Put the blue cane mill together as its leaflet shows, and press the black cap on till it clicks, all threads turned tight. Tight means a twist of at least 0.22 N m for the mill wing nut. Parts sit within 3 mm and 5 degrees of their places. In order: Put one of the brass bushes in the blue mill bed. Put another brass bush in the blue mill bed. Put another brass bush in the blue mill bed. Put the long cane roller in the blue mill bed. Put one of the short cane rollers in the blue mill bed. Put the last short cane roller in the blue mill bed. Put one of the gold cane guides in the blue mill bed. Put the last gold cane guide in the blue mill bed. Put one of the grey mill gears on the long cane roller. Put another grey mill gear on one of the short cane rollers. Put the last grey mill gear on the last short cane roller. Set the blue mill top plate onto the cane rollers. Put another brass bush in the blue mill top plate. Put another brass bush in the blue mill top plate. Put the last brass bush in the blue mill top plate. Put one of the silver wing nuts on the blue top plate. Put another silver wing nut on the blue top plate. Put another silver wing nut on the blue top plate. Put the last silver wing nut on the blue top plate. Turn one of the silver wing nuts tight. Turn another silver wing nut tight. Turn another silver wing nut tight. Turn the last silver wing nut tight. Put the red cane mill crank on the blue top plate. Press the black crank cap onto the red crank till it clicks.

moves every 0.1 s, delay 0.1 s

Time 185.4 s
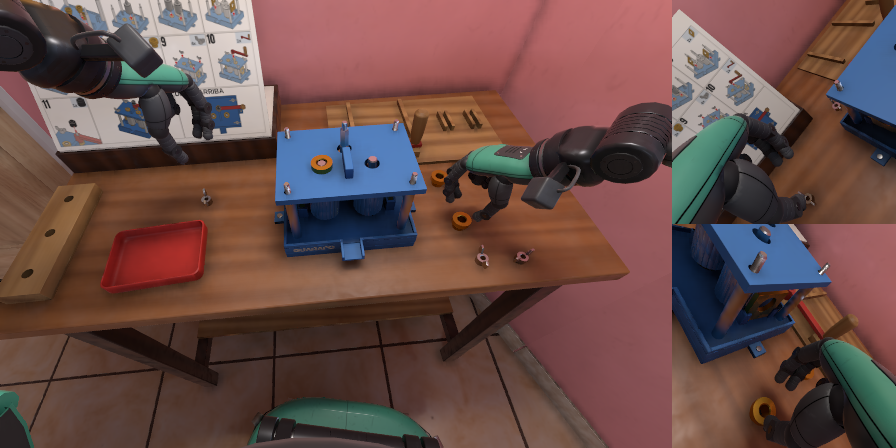C555 R554596326498600502442497581035t516523624i523573625m506573624r490540565l479539559e623523246 L447567334500600500472500404039t515481625i524426625m506426626r490460566l479461560e375526255 E506546

hold
hold
R501500500
R501500501
hold
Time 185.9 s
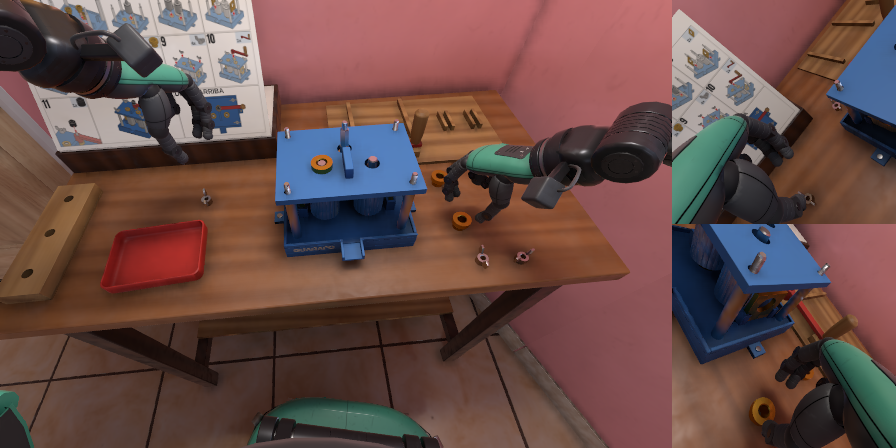C555 R554596327498600503442497581043t515518624i524575625m506576625r490540566l478539560e623523245 L447567334500600500472500404039t515481625i524426625m506426626r490460566l479461560e375526255 E506546

R500499500
hold
R501504498
R502512496
R502518495
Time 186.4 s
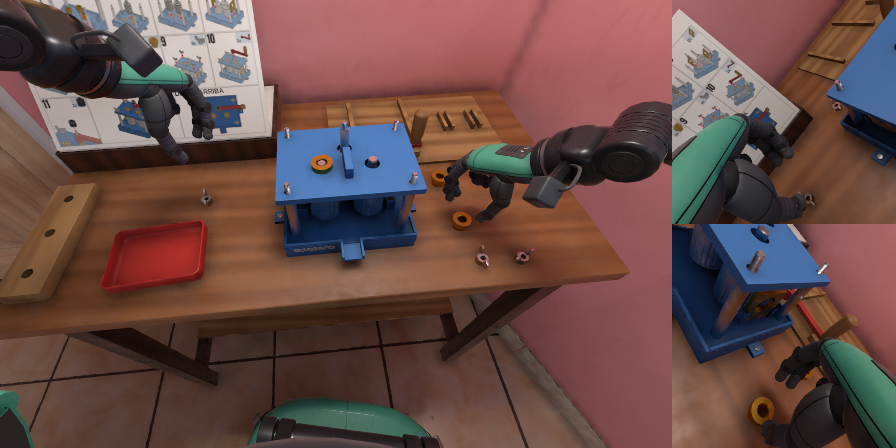C555 R554596327498600503442497581043t515518624i524575625m506576625r490540566l478539560e623523245 L447567334500600500472500404039t515481625i524426625m506426626r490460566l479461560e375526255 E506546

R502517497
R501513499t500506500i500495500m500495500
R500508500
Ri500495500m500495500
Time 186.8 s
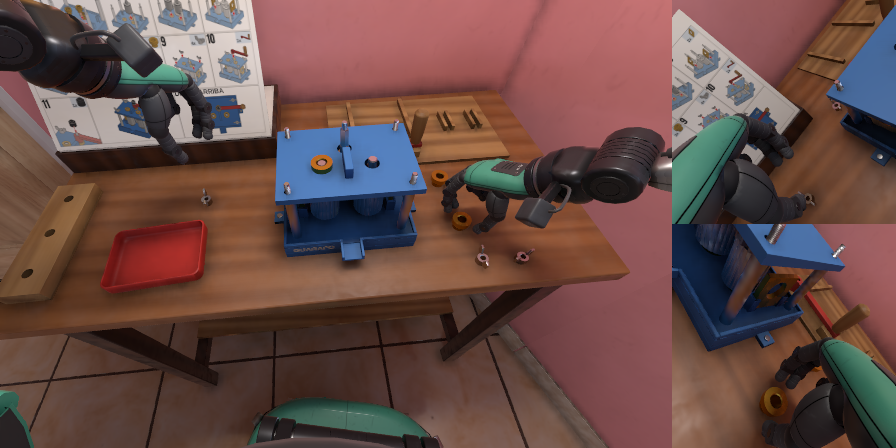C555 R555603325498600503442497581041t515519624i524574625m506574625r490540566l478539560e623525246 L447567334500600500472500404039t515481625i524426625m506426626r490460566l479461560e375526255 E506546

Rt500504500i500496500m500495500
Rt500504500i500496500m500495500
R500500500t500504500i500496500m500495500
Rt500499500i500498500m500498500
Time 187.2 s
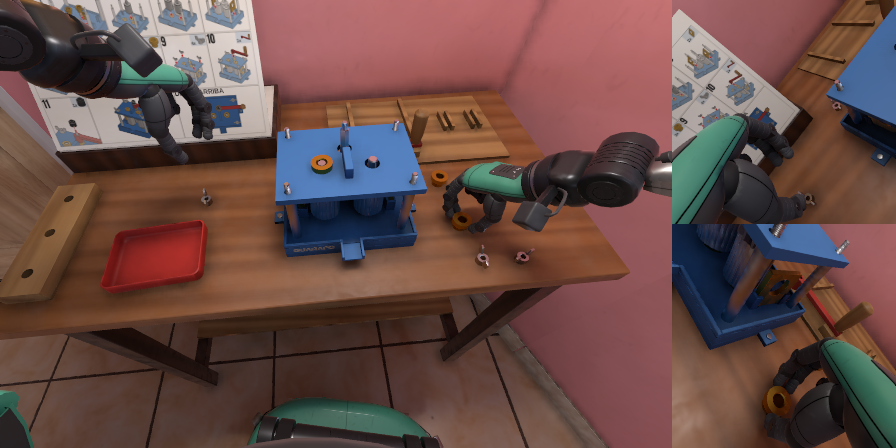C555 R555604325498600502442497581028t515525624i524568625m506568625r490540566l478539560e623525246 L447567334500600500472500404039t515481625i524426625m506426626r490460566l479461560e375526255 E506546

Rt500506499i500498500m500498499r500500499
Rt501513497i499495499m500495498r500500497l501500497
Rt501518495i499493498m500493497
Rr500500497
Rt501517496i499491498m500491497r500500497l501501497
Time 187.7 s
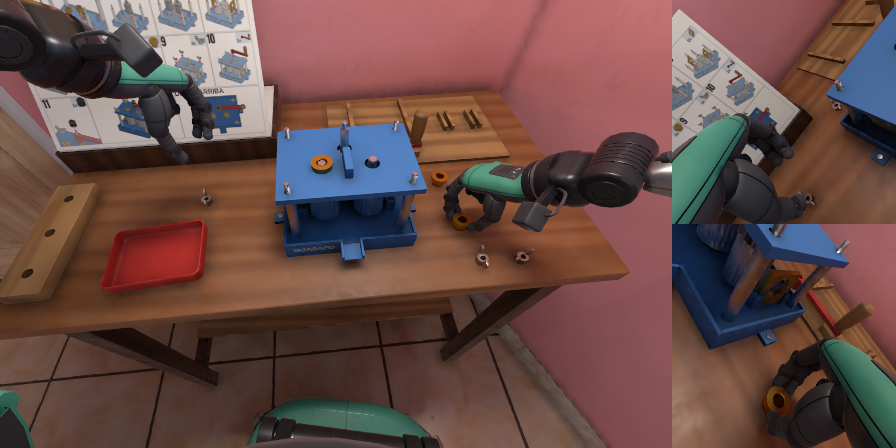C555 R555604325498600503442497581025t515526624i524567626m506566625r490540564l479539558e623525246 L447567334500600500472500404039t515481625i524426625m506426626r490460566l479461560e375526255 E506546

R500498500t501516496
R500489499r500500497l500501498
R499478499r500500497l500500498
R498466500500499500500
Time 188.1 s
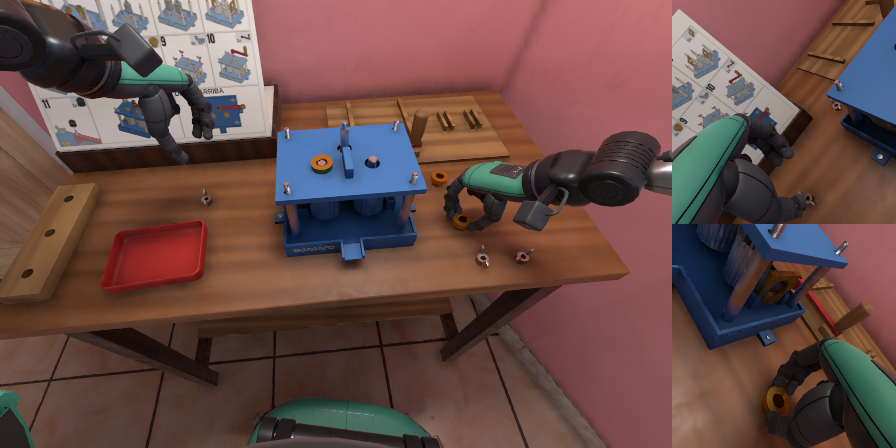C555 R555602325498600503442497581024t515527624i524567626m506566625r490540560l479540554e623525245 L447567334500600500472500404039t515481625i524426625m506426626r490460566l479461560e375526255 E506546

R495457502500497500500i499491497r500501498l500501498
R487452503500493500500e498483503
R479450505500489500500
R471452507500486500500t501517495r499501499l500501499
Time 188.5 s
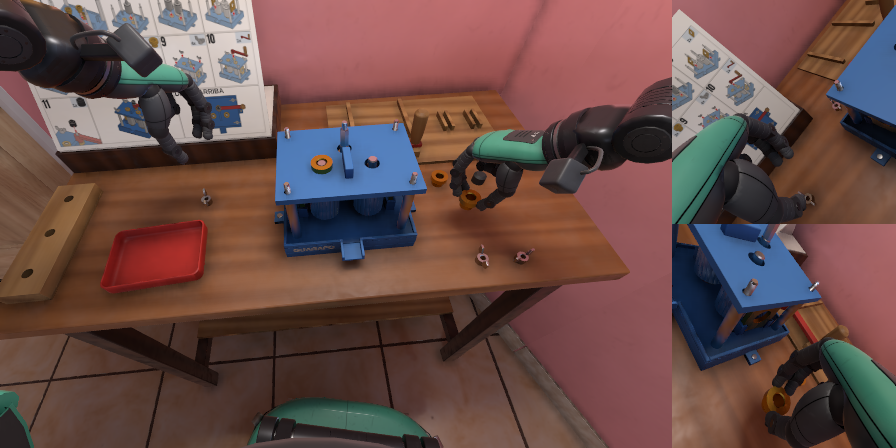C555 R552586326498600503439497579024t515527624i524566625m506566625r490541558l479541552e623521244 L447567334500600500472500404039t515481625i524426625m506426626r490460566l479461560e375526255 E506546

R466455508499485500500
R463459509500484500500
R460461510500484500500r500501499
R458465511500483500500e474484533
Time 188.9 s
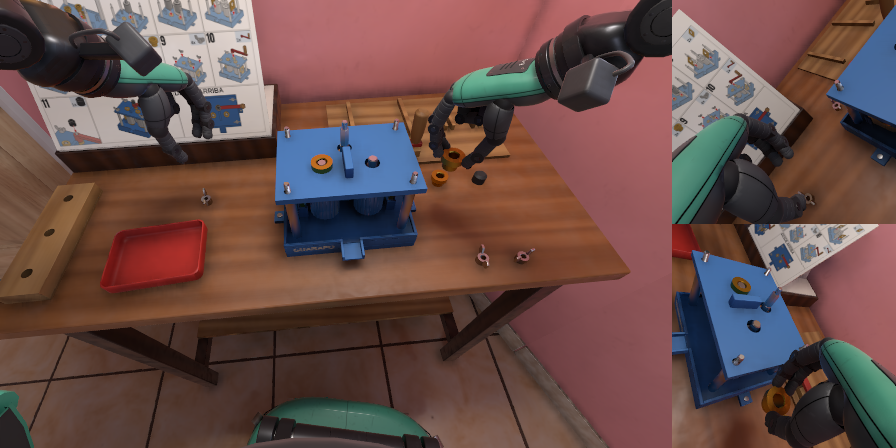C555 R539568329498600502424497565024t515527624i524566625m506566625r490542557l478542551e618514253 L447567334500600500472500404039t515481625i524426625m506426626r490460566l479461560e375526255 E506546

R455468511500482501500e470485534
R454472512500482501500
R453476512500481501500
R455484511500481500500
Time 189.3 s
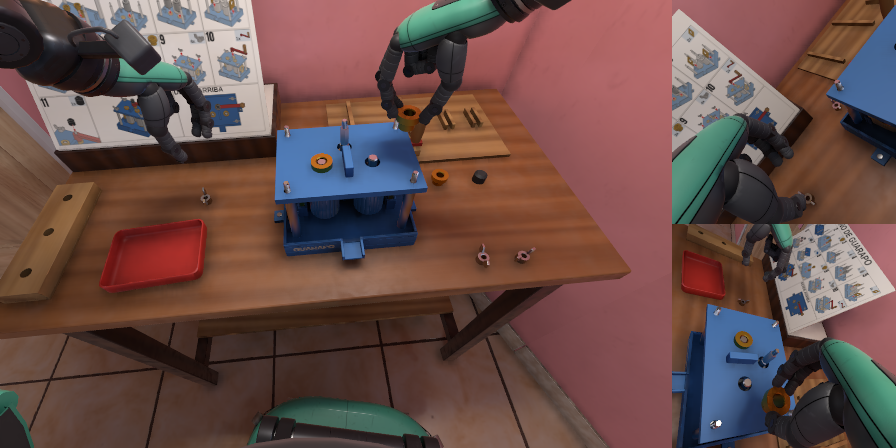C555 R524555333497600501411497546024t515527624i524566625m506566625r490542556l478542551e606508267 L447566333500600500472500404039t515481625i524426625m506426626r490460566l479461560e375526255 E506546

R459493510500481500500e463502529
R471506508501486501500
R483514505501492501500
R493513501
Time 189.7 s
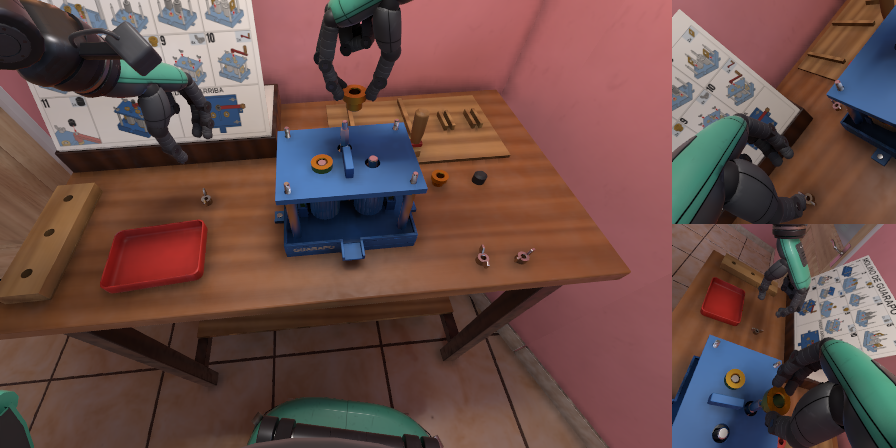C555 R505551338497600500402497520024t515527624i524566625m506566625r490542556l478542551e592509279 L447567334500600500472500404039t515481625i524426625m506426626r490460566l479461560e376526255 E506546

R498505500500499500500
hold
hold
R501502502
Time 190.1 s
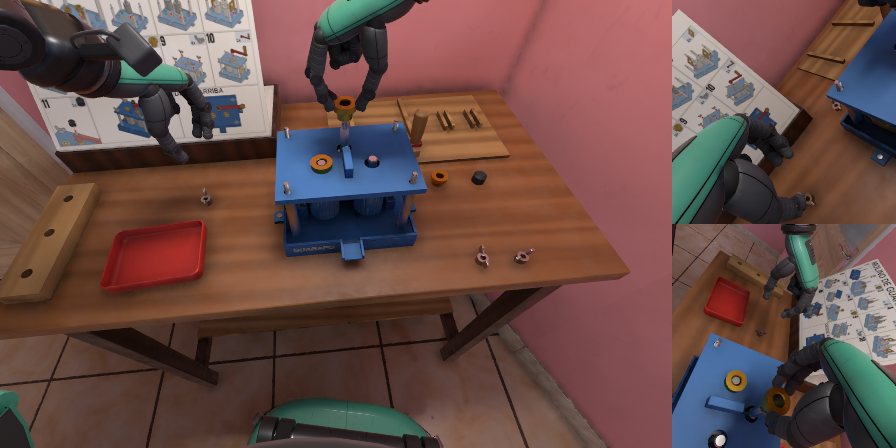C555 R503555339497600500401497517024t515527624i524566625m506566625r490542556l478542551e590511281 L447567334500600500472500404039t515481625i524426625m506426626r490460566l479461560e375526255 E506546

R501506504
R501509503
R500511501
R500515500
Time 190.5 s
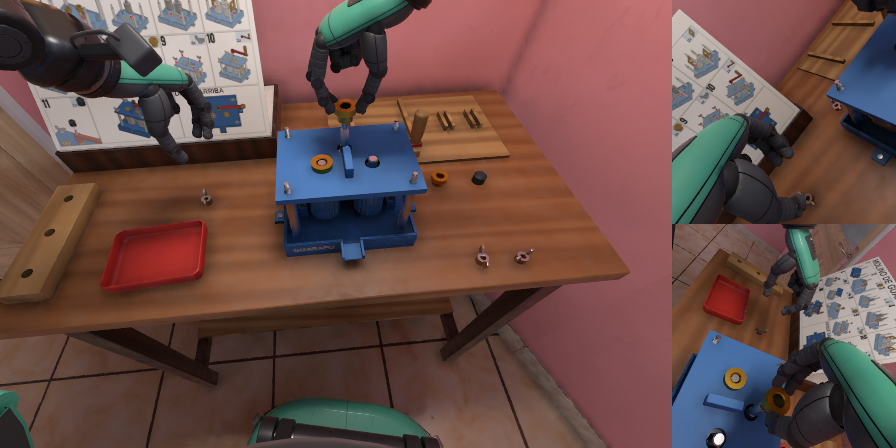C555 R503557340497600500401497517024t515527624i524566625m506566625r490542556l478542551e590512281 L447567334500600500472500404039t515481625i524426625m506426626r490460566l479461560e375526255 E506546

R500520500
R500523500e501507501
R500525499
R500521499
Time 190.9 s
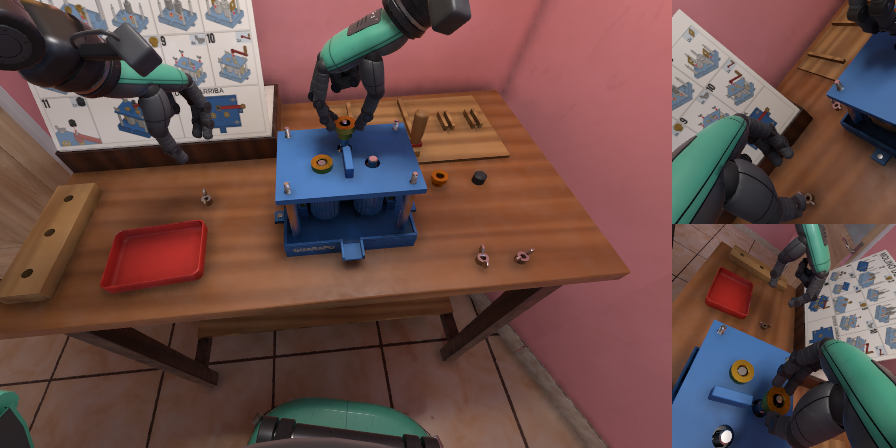C555 R503564340497600500401497517024t515527624i524566625m506566625r490542556l478542551e590516282 L447567334500600500472500404039t515481625i524426625m506426626r490460566l479461560e375526255 E506546

R501517500
R501509500
R500503500
hold
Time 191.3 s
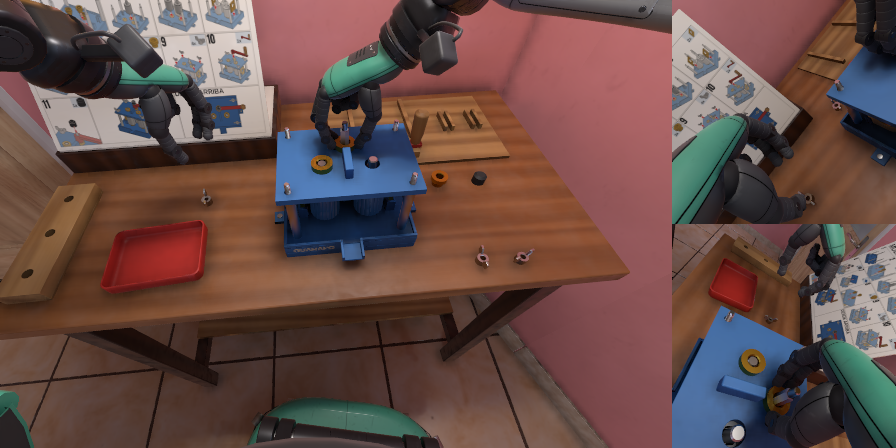C555 R503572340497600500401497517024t516527624i524566625m506566625r490542556l478542551e590519282 L447567334500600500472500404039t515481625i524426625m506426626r490460566l479461560e375526255 E506546

hold
Rt501509498i499496499m500496499
Rt501500500i500499500m500499500
Rt500499500i500501500m500501500
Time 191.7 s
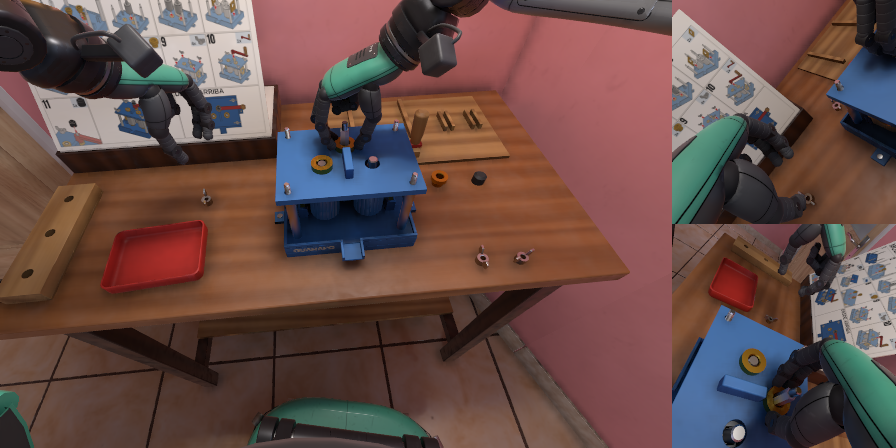C555 R503572340497600500401497517024t516527624i524566625m506566625r490542556l478542551e590519282 L447567334500600500472500404039t515481625i524426625m506426626r490460566l479461560e375526255 E506546

Rt500499500i500501500m500502500
Rt499499500i500502500m500502500
Rt500498500i500503500m500503500
Rt499495500i500506500m500506500r500500503l500498502
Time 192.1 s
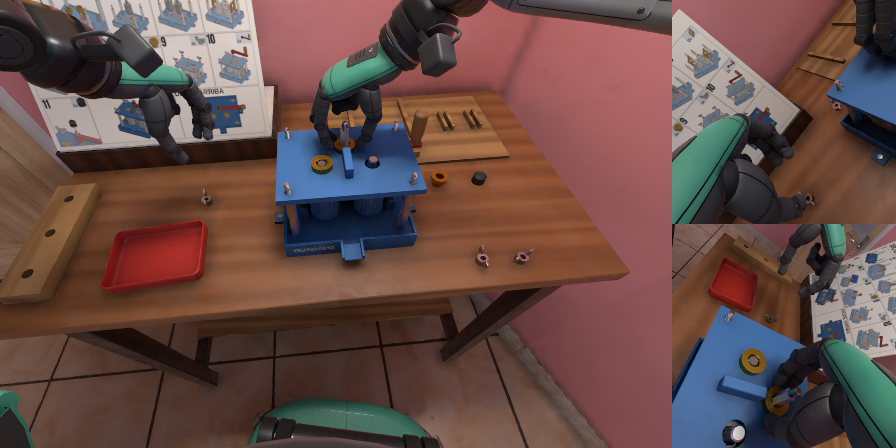C555 R503572340497600500401497517029t516524625i525569625m506568626r490542556l478542551e590519282 L447567334500600500472500404039t515481625i524426625m506426626r490460566l479461560e375526255 E506546

R500500500i499504500r500499504l501498503
Rr500497504l501498506
Rr500499505
R500494499t500497500i500502500m500502500r500500504
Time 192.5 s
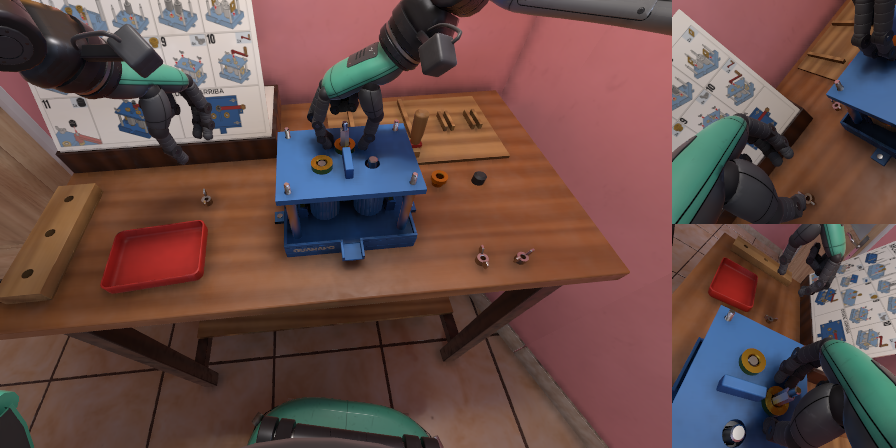C555 R503572340497600500401497517038t515520624i524573625m506574626r490541560l479540555e590519282 L447567334500600500472500404039t515481625i524426625m506426626r490460566l479461560e375526255 E506546

R500483499r500501503l500500502
R502472500500502500500r500500502l500500502
R506466501500505500500r500500502e504483494
R512470503500510500500e509481490
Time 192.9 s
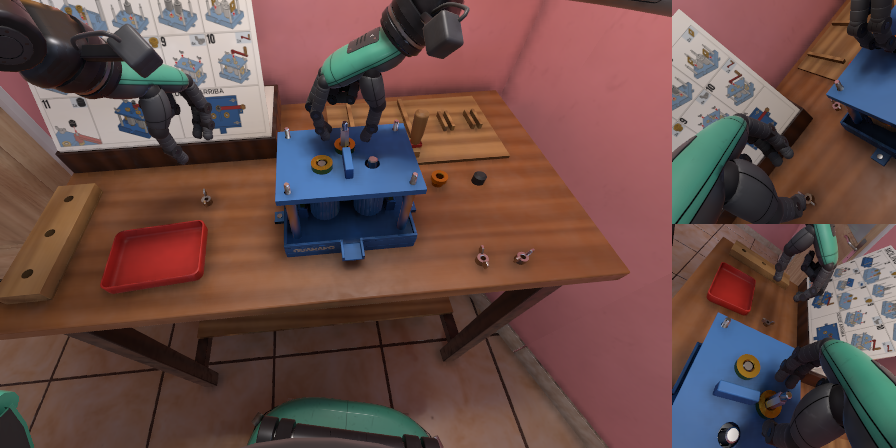C555 R503568340497600500401497517043t515518624i524575625m506576626r490541564l479539558e591517282 L447567334500600500472500404039t515481625i524426625m506426626r490460566l479461560e375526255 E506546

R517482504500516500500e513482487
R522493506500519500500
R524498506500520500500
R526504506500521500500
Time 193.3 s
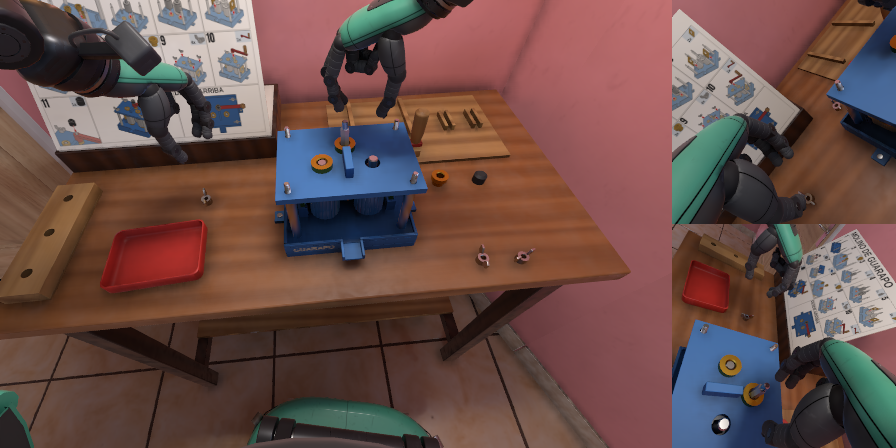C555 R509558341497600501406497533043t515517624i524575625m506576626r490541566l479539559e595509277 L447567334500600500472500404039t515481625i524426625m506426626r490460566l479461560e375526255 E506546

R526506507500521500500
R527508508500520500500
R528510508500520500500e511491486
R529512507500521500500
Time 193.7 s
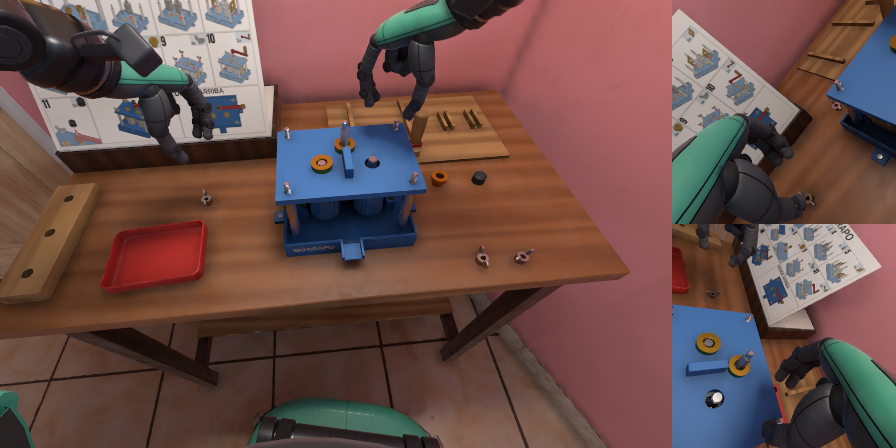C555 R521560345497600502422496562043t515517624i524575625m506576626r490541566l479539559e602507271 L447567334500600500472500404039t515481625i524426625m506426626r490460566l479461560e375526255 E506546

R528514507500521499500
R528516507500520499500
R528517508500520500500
R527520508500521500500
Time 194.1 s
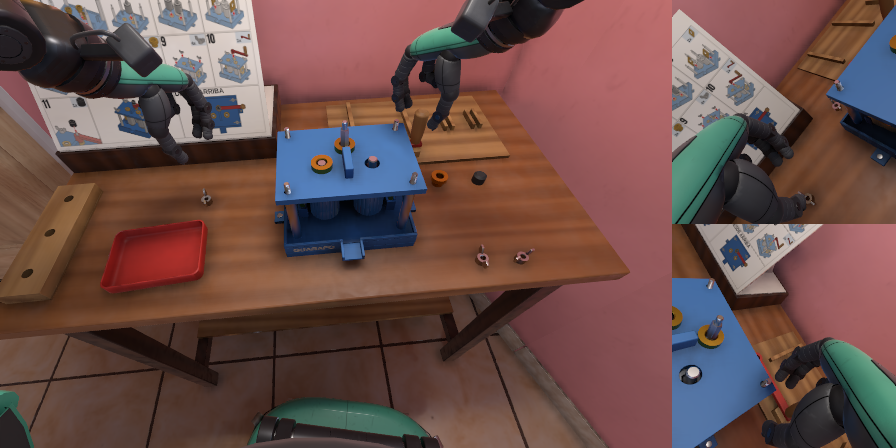C555 R532566348498600503443497582043t515517624i524575625m506576626r490541566l479539559e605504266 L447567334500600500472500404039t515481625i524426625m506426626r490460566l479461560e375526255 E506546

R526522507500521500500
R525525507500521499500e503509501
R524528506499521499500
R520533506499518500500
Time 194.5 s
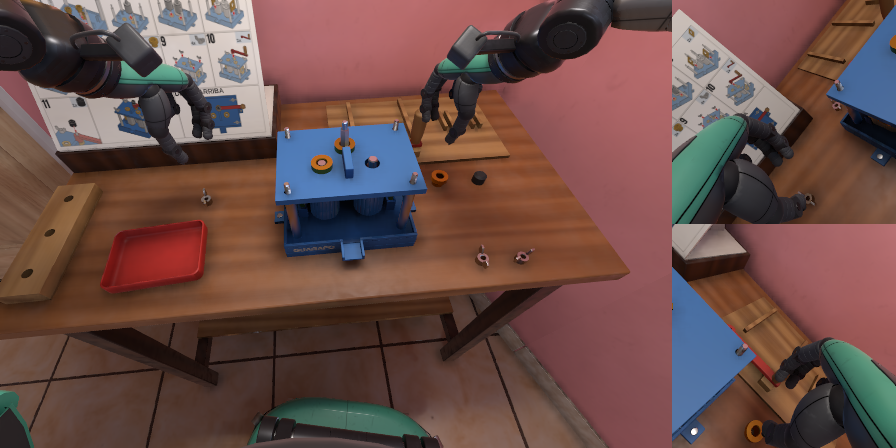C555 R544575351499600503469496595043t515517624i524575625m506576626r490541566l479539559e607506264 L447567334500600500472500404039t515481625i524426625m506426626r490460566l479461560e375526255 E506546

R515538505500514500500e501519508
R510540502500510500500e501525508
R505536500
R501525500
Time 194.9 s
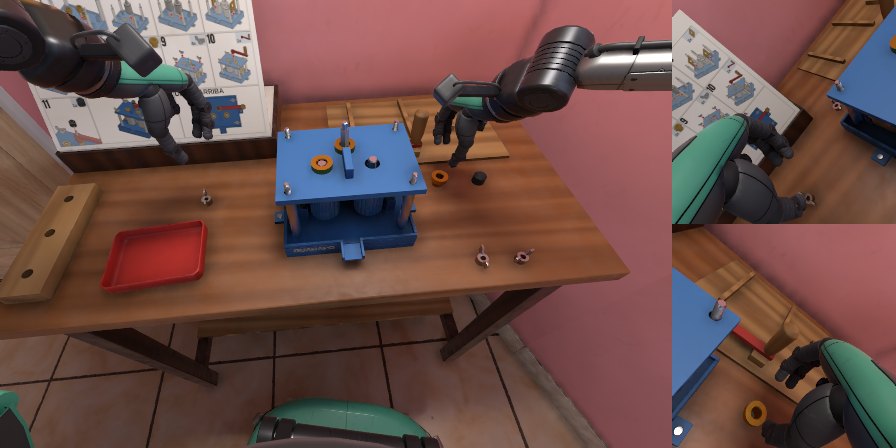C555 R550590352499600503490497599043t515517624i524575625m506576626r490541566l479539559e608513267 L447567334500600500472500404039t515481625i524426625m506426626r490460566l479461560e375526255 E506546

R499510501
hold
R500500499
hold
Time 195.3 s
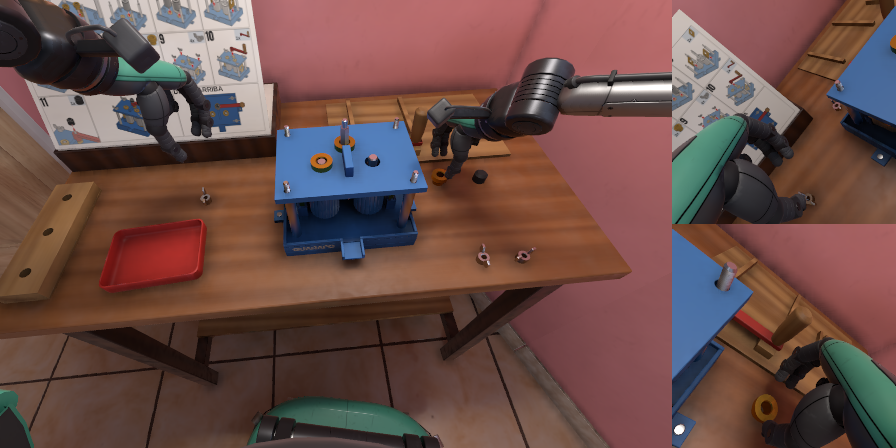C555 R550596352499600503491497600043t515517624i524575625m506576626r490541566l479539559e607516268 L447566333500600500472500404039t515481625i524426625m506426626r490460566l479461560e375526255 E506546

R500504499
R500511498
R501515498
R501515498
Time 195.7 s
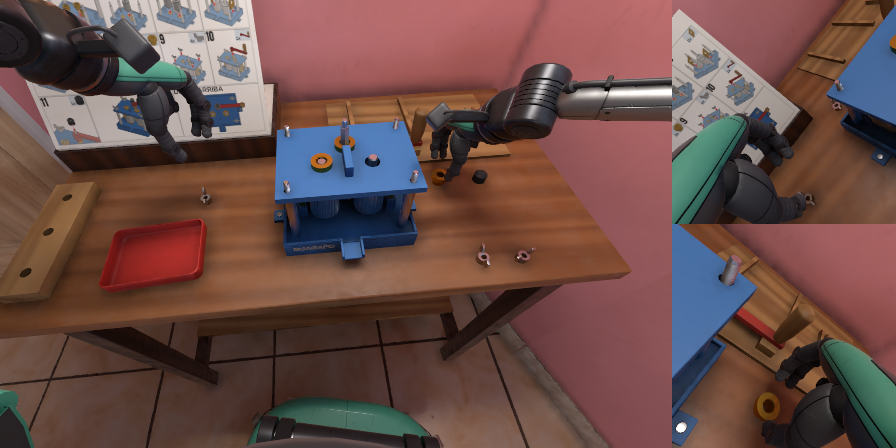C555 R550598352499600503490497600043t515517624i524575625m506576626r490541566l479539559e607517268 L447566333500600500472500404039t515481625i524426625m506426626r490460566l479461560e375526255 E506546

R500511499t500506500i500495500m500494500
R499507500
R500503500i500495500m500494500
R500501500t500504500i500495500m500494500
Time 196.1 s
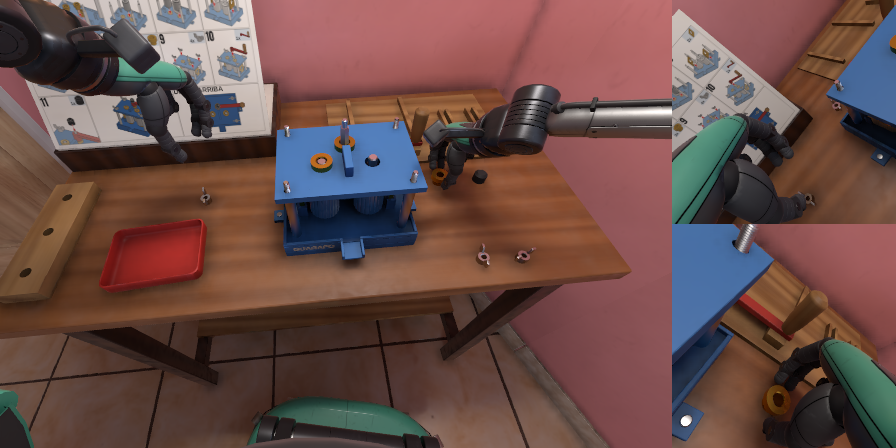C555 R550603351499600503490497600035t515522625i524572625m506571626r490541566l479539559e607520269 L447566333500600500472500404039t515481625i524426625m506426626r490460566l479461560e375526255 E506546

Rt500504500i500495500m500494500
Rt500504500i500495500m500494499
Rt500500499i500495500m500499499
Rt500504499i500498500m500497499
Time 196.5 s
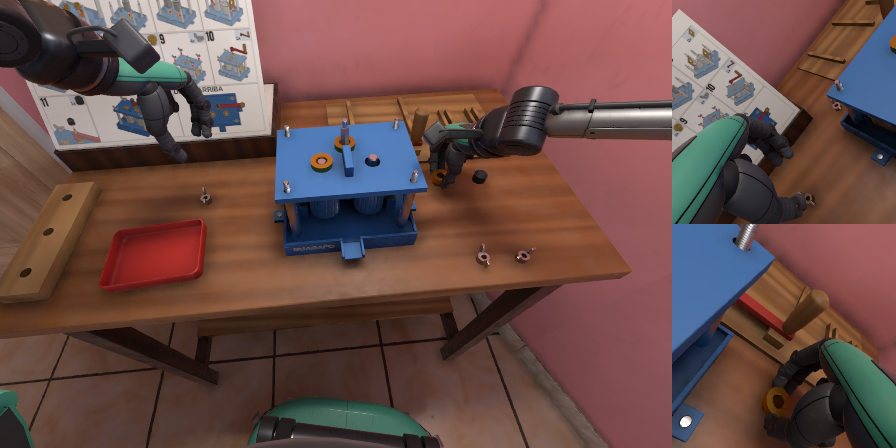C555 R550603351499600503490497600027t515524625i524566626m507566626r490541566l479539559e607520269 L447566333500600500472500404039t515481625i524426625m506426626r490460566l479461560e375526255 E506546

Rt501512498i499497499m500494498r500500499l500500499
Rt501519496i499494498m499491497r500500497l501500497
Rt502519495i499493497m499491496
Rt501519495i499491497m499489496r500500497l501501497
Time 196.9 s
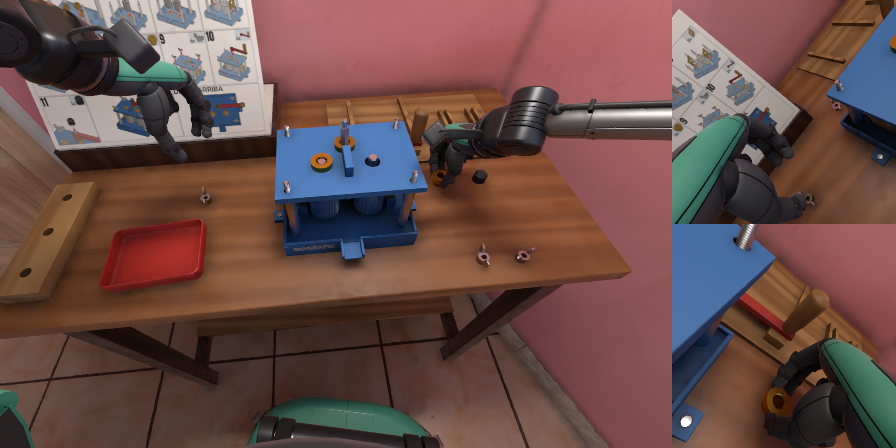C555 R550603351499600503490497600025t515525625i524565626m506566626r490541564l479539558e607520269 L447566333500600500472500404039t515481625i524426625m506426626r490460566l479461560e375526255 E506546

R500498500r500500497l501500498
R500490500l500500498
R500479499m500490497r500500497l500500498e501487496
R500466499
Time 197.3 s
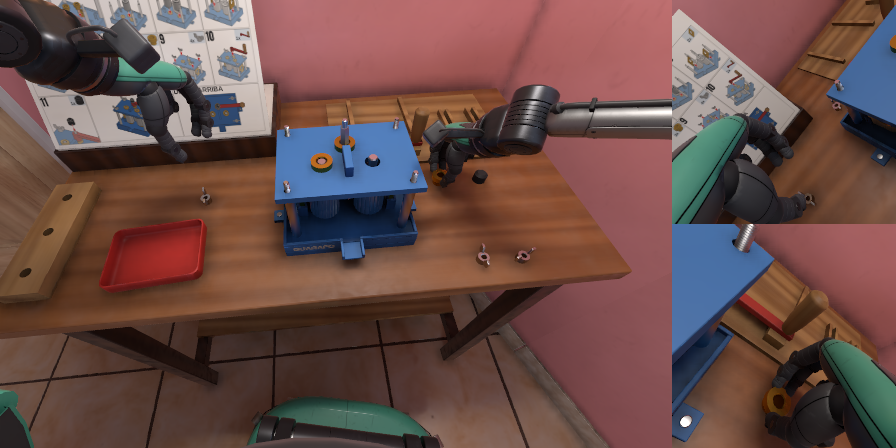C555 R551602351499600503491497600024t515526624i524565625m506565625r490540561l479540555e607520269 L447566333500600500472500404039t515481625i524426625m506426626r490460566l479461560e375526255 E506546

R499457499r500501497l500501498
R495452497
R490450494500501499500e500478492
R480453489500502499500m500490496r499501499l500501499e495476496
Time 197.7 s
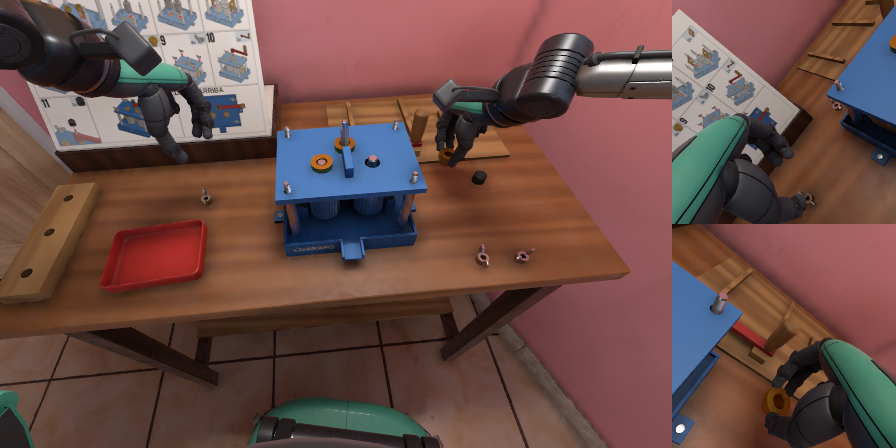C555 R550589351499600503491497600024t515526624i524565625m506565626r490541558l479540553e609513266 L447567334500600500472500404039t515481625i524426625m506426626r490460566l479461560e375526255 E506546

R471458484500503500500
R464465479499503500500
R461469477499504500500r500501499l500501499
R458475476500504499500e479478509
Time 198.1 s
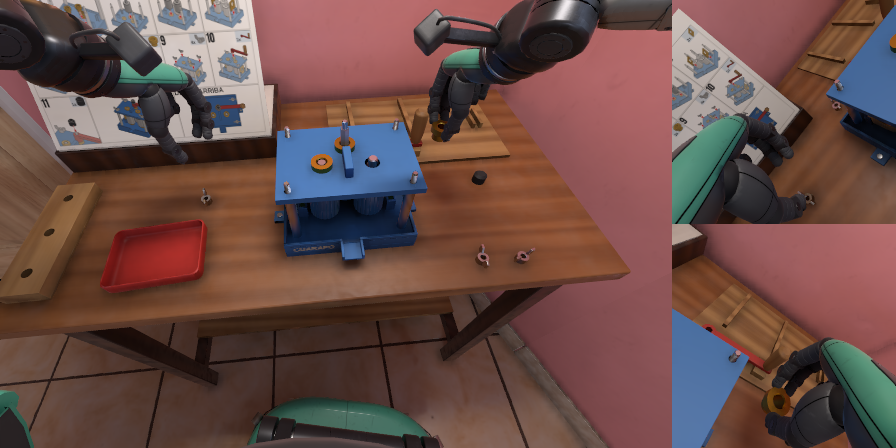C555 R541571347499600504494496600024t515526624i524565625m506565626r490542557l478541552e606504265 L447567334500600500472500404039t515481625i524426625m506426626r490460566l479461560e375526255 E506546

R456481475500504500500
R457489476500504500500
R462498478499504500500
R473508484499503500500
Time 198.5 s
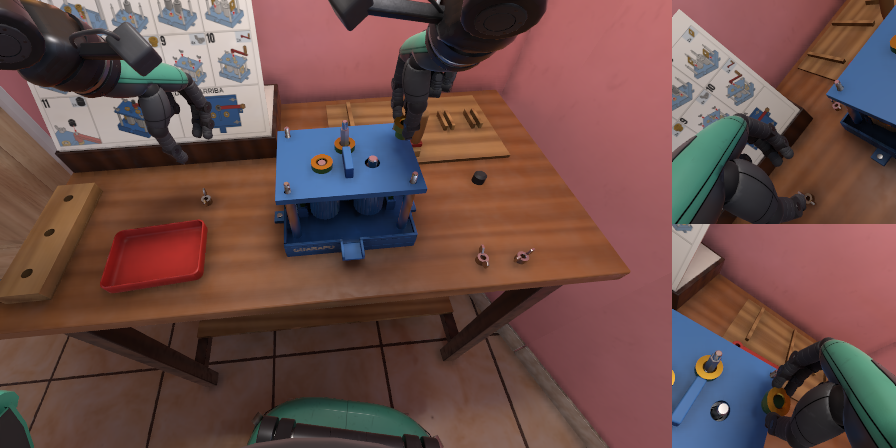C555 R522561336500600504501496600024t515526624i524565625m506565626r490543556l478542551e597497270 L447567334500600500472500404039t515481625i524426625m506426626r490460566l479461560e375526255 E506546

R484515490
R493512496e492500505
R498505499500500500500
hold
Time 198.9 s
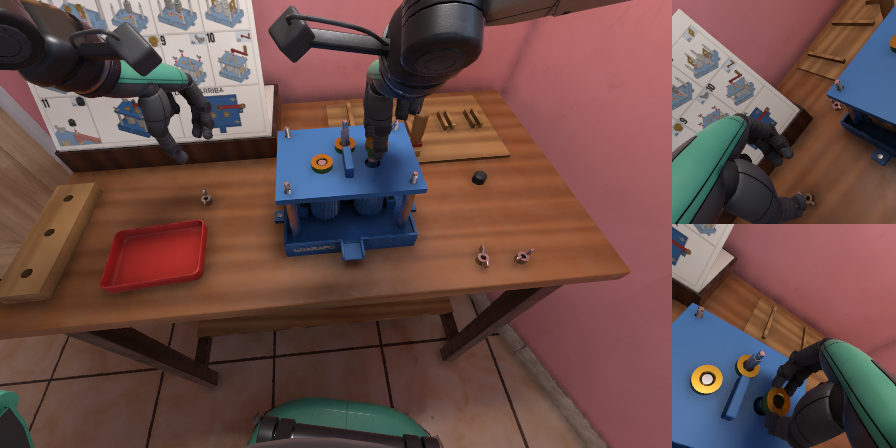C555 R514565331500600503503497600024t515526624i524565625m506565626r490543556l478542551e591496274 L447567334500600500472500404039t515481625i524426625m506426626r490460566l479461560e375526255 E506546

hold
R499503500
R499507501500500499500
R499509501
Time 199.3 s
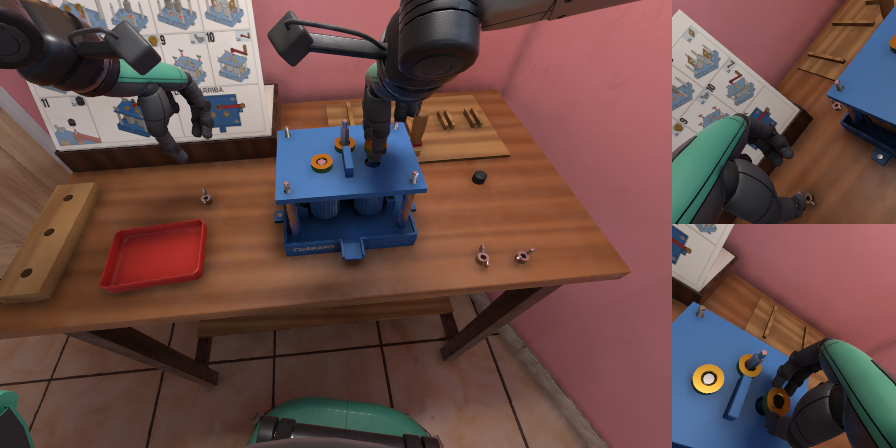C555 R514566331500600503503497600024t515526624i524565625m506565626r490543556l478542551e590496274 L447566334500600500472500404039t515481625i524426625m506426626r490460566l479461560e375526255 E506546

R499509500
R500510499
R500510499
hold
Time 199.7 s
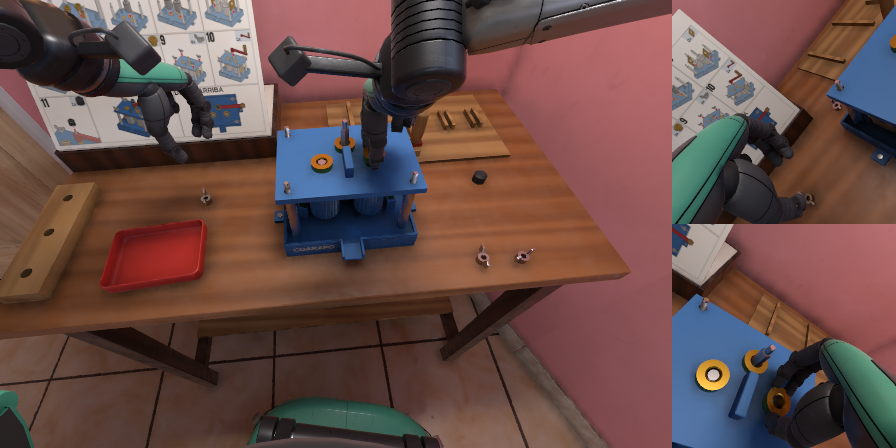C555 R513570331501600503503497600024t515526624i524565625m506565626r490543556l478542551e589497275 L447566334500600500472500404039t515481625i524426625m506426626r490460566l479461560e375526255 E506546

R500502500
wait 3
Rt502514496i498493498m500492497
Rt501505499i499498499m500497499
Rt500499500i500501500m500501500
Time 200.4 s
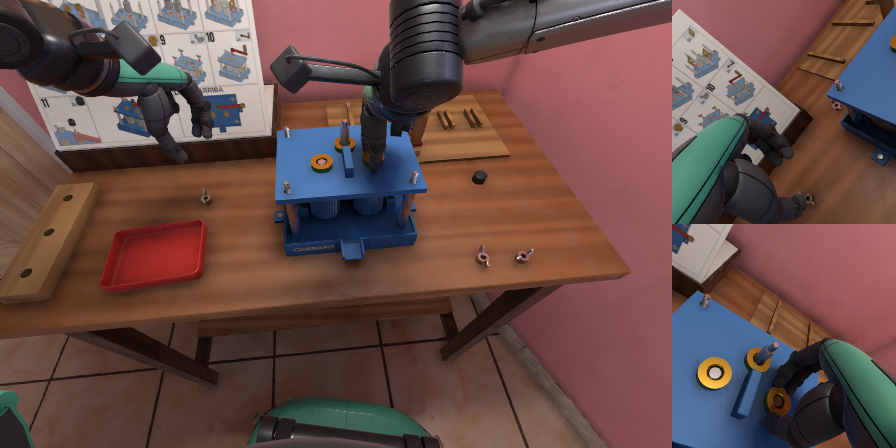C555 R513571331501600503503497600024t515526624i524565625m506565626r490543556l478542551e589498276 L447566334500600500472500404039t515481625i524426625m506426626r490460566l479461560e375526255 E506546

Rt500499500i501501500
Rt500499500i500502500m500502500
Rt500498500i500502500m500502500
Rt500495500i500505500m500507500r500499501l500499501
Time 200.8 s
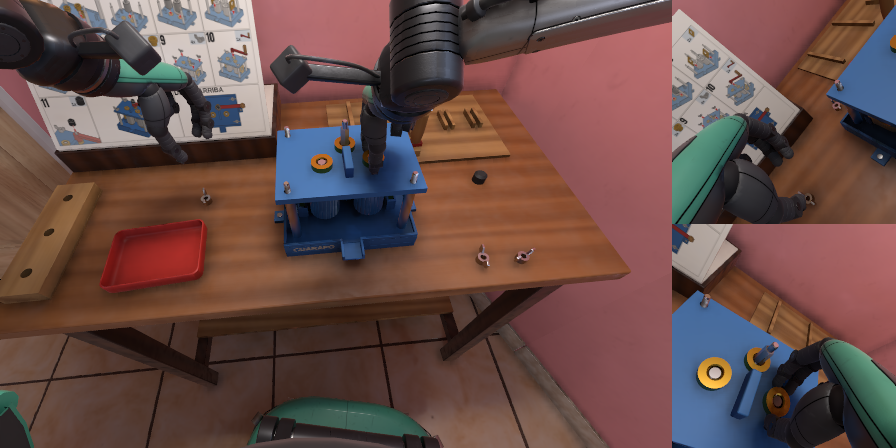C555 R513571331501600503503497600028t515524625i524567625m506567626r490543556l478542551e589498276 L447566334500600500472500404039t515481625i524426625m506426626r490460566l479461560e375526255 E506546

Ri500506500m500507499r500497503l501498504
Rt500498500m500505499r500498506l500499503
Rm500501499l501498505
R500498499r500500503l500500503 L500501500500501500500t500496500i500503500m500504500
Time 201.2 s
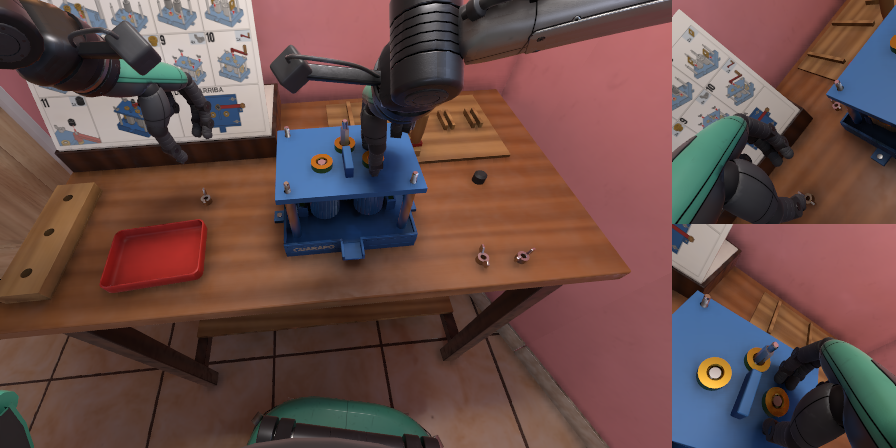C555 R513571331501600503503497600039t515519625i524573625m506574625r490540559l478541554e589498276 L447566334500600500472500404039t515481625i524426625m506426626r490460566l479461560e375526255 E506546

R501489499r500500502l500500503 L498509501500505500500t500496499i500502500m500502499
R504479499r500500502l500500502 L496517501500511500500t500490498i499505499m500505498r500500498l500500498
R517475497r500500502e516491484 L495519502501516500500t500498500i500501500m500501500r499500500l501500500
R531478493500501500500r500500502e527493476 L495516502501518499500t500494499i500503500m500503500r500500499l500500499
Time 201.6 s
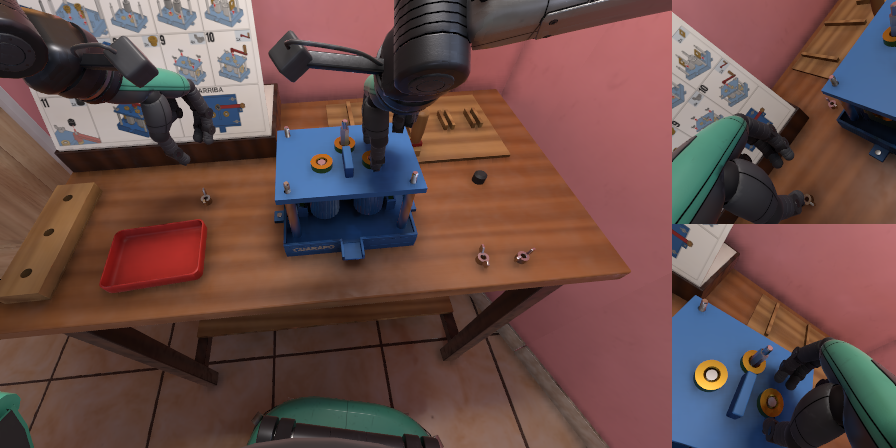C555 R514567331501600503503497600039t515520625i524574625m506574625r490540563l478540558e590497274 L446570334500600500465500406031t515475624i524429625m506430625r490460566l478461559e375527254 E506546

R545487490r500500502l501500501e536501470 L494513503501518499500t500502501i500501501m500500501r500500501l500500501
R552496489499501500500e542510466 L494512503501519499500i500501500
R555503489498501500500l500499501e542516463 L493512504501519500500
R554506489498502500500l500499501e540520461 L493512504500519500500
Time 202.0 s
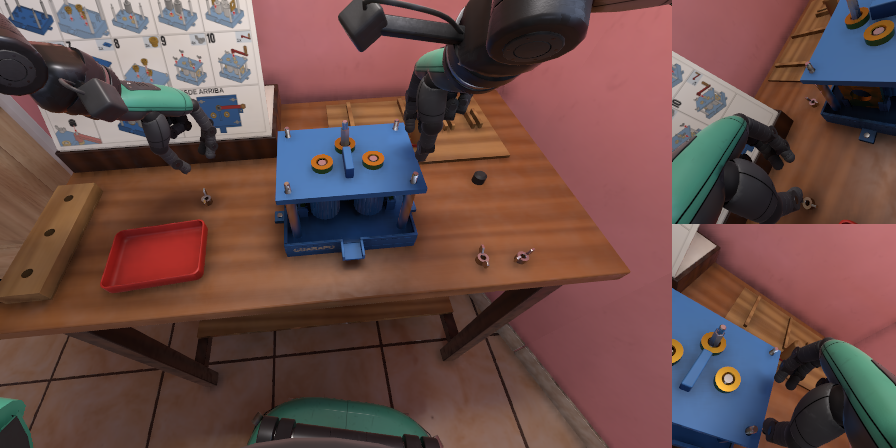C555 R530562328501600503505497600039t515520625i524574625m506574625r490540566l479540559e604497263 L444576335501600501442501419028t515474625i524431626m506431625r490460566l478461559e374528252 E506546

R551509489e534522462 L492511504500519499500
R546509490499501500500e528521463 L492510504501519499500
R538508491499501500500 L492511504501519499500
R529507493 L493512504501519499500
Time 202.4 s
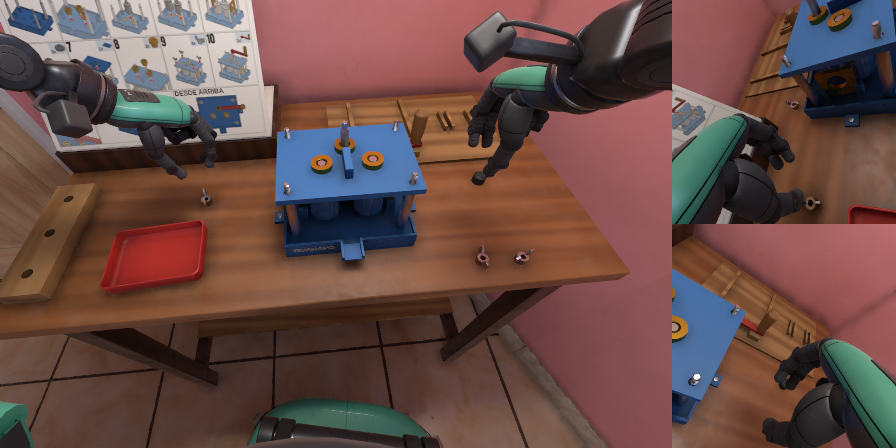C555 R551565323500600501506499600039t515520625i524574625m506574625r490540566l479539560e618506247 L441581337502600501422502437029t515475625i524431625m506431625r490460566l478461560e375529253 E506546

R516504497 L493512504501519499500
L493513504501519499500
L493513504500519499500
R500499500 L493513504500519499500
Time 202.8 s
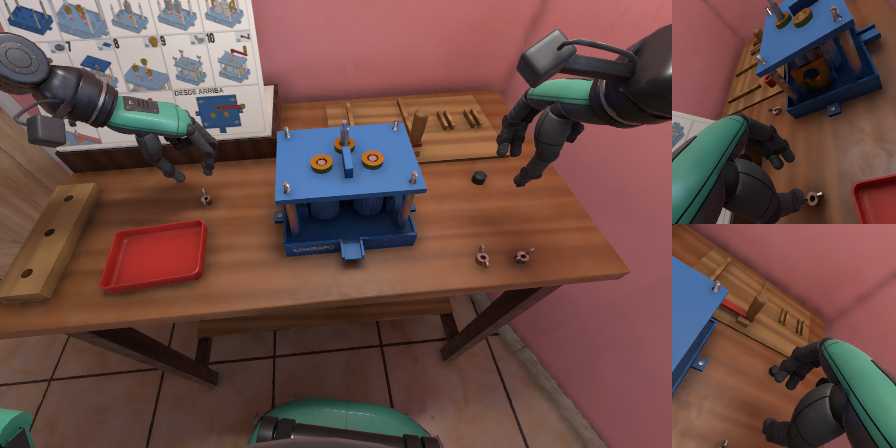C555 R559567321500600500507500600039t515520625i524574625m506574625r490540566l479539560e622511240 L438586339503600502408504460029t515475625i524431625m506431625r490460566l478461560e376530257 E506546

L494514503500519500500
L495516503501518500500
L496520502500514500500
L497522502500509500500
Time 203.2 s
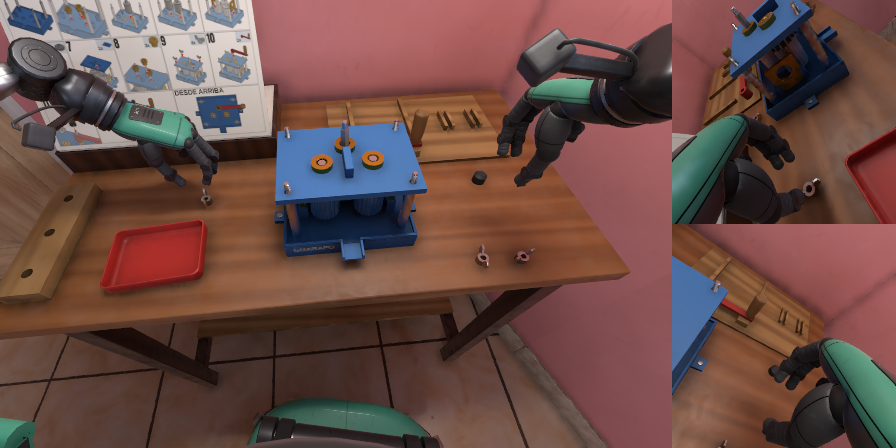C555 R559567321500600500507500600039t515520625i524574625m506574625r490540566l479539560e622511240 L436591340504600501402504483029t515475625i524431625m506431625r490460566l478461560e379531264 E506546

L498515501500505500500
L499506500
hold
hold
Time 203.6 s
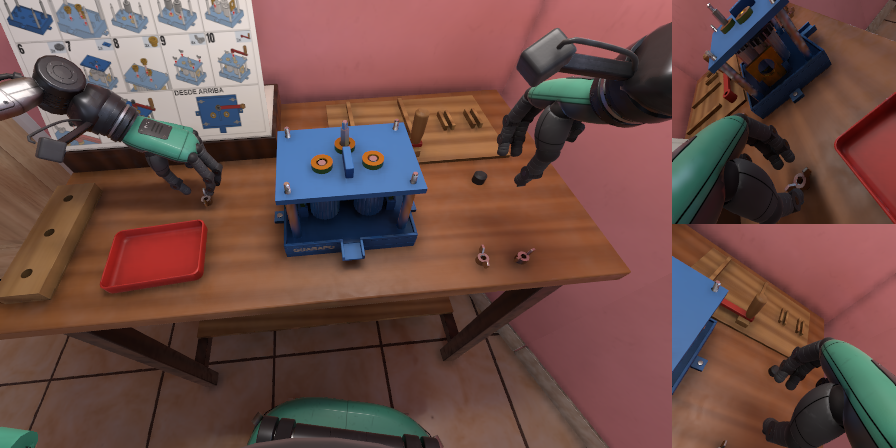C555 R559567321500600500507500600039t515520625i524574625m506574625r490540566l479539560e622511240 L435598341505600500400505495029t515475625i524431625m506431625r490460566l478461560e381533267 E506546

hold
hold
L501499500
hold
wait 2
